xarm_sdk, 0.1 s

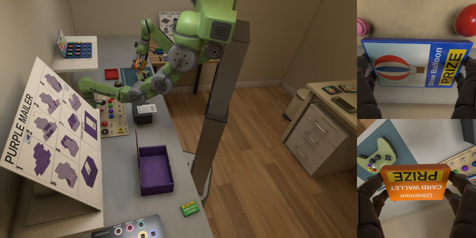R 425 -193 1026, 21 0 -98, 1 100 0, 103, tips 19 -61 148, 18 58 147, -18 58 147, -18 -60 147. L 601 162 794, 5 2 -100, -48 87 0, 126, tips 18 81 142, 18 -82 141, -18 -81 142, -18 81 142. Base. Camera -41 1024 1767, 10 -73 -68, -97 -23 11
right.set_servo_cartesian([424.6, -192.6, 1025.9, -179.8, 12.0, 179.7])
right.set_gripper_position(695)
right.move_thumb(18.6, -61.3, 148.0)
right.move_index(18.4, 57.9, 147.3)
right.move_middle(-18.4, 58.1, 147.2)
right.move_ring(-18.4, -60.5, 147.1)
left.set_servo_cartesian([600.5, 161.8, 793.8, -179.9, 3.1, -151.0])
left.set_gripper_position(850)
left.move_thumb(18.0, 80.8, 141.6)
left.move_index(18.4, -81.8, 141.3)
left.move_middle(-18.4, -80.8, 141.8)
left.move_ring(-18.4, 81.1, 141.7)
base.move(0.0, 0.0, 0.0)

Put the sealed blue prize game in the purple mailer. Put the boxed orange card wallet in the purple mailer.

right.set_servo_cartesian([424.7, -192.6, 1026.1, -179.8, 12.0, 179.7])
right.set_gripper_position(596)
right.move_thumb(18.6, -49.1, 149.6)
right.move_index(18.4, 35.8, 148.0)
right.move_middle(-18.4, 36.0, 147.9)
right.move_ring(-18.4, -35.8, 148.8)
left.set_servo_cartesian([597.1, 172.4, 802.9, -180.0, 3.0, -151.0])
left.move_thumb(18.0, 66.9, 146.5)
left.move_index(18.4, -59.7, 149.3)
left.move_middle(-18.4, -60.0, 148.7)
left.move_ring(-18.4, 57.8, 149.3)
base.move(0.2, 0.1, 0.0)
